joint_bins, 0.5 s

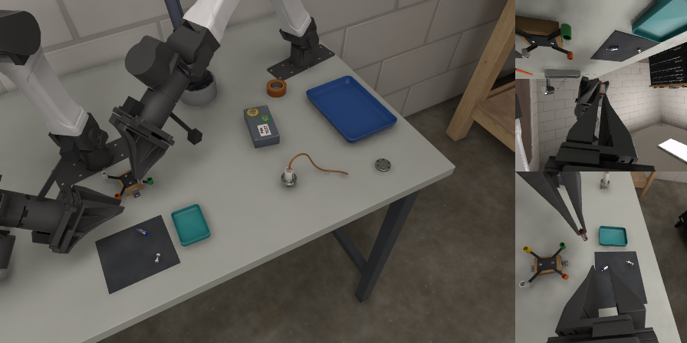R joints -44 9 126 70 47 34, 273 -321 85, 26 70 -66, 96 -9 28, 22. L joints 72 30 88 1 90 -16, 252 -256 110, 26 -83 -50, 96 16 24, 7. Camera 775 -338 691, -53 35 -78, 58 81 -3

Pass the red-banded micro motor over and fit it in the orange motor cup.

88 140 111 130 135 134 76 144 188 19 216 130 175 0
